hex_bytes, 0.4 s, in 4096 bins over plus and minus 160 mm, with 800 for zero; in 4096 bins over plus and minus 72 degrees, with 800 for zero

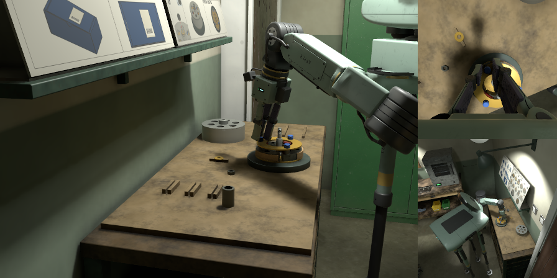R 130 295 1116, -18 97 16, 68 1 73, 21. Camera 1244, 0 27 96, 100 1 0

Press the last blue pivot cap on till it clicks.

83D80577C7FA7407FFD38
